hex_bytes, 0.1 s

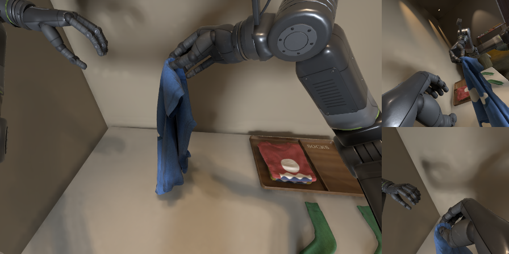R -36 129 342, -83 55 -4, -9 -6 99, 0, tips 16 45 122, 22 59 126, 4 58 125, -12 52 122, -27 54 109. L -251 139 421, 50 86 -8, -87 49 -11, 47, tips 15 -16 124, 21 -78 125, 4 -78 125, -12 -79 122, -28 -81 109. Base. Head 6 41. Camera 1490, 0 66 75, 100 0 0

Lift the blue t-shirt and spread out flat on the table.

8097F17EA81C7987B5FFF8008008008008008008008008008008008008008008007E085A83281B8017D77FA800800800800800800800800800800800800800800800800800800800800
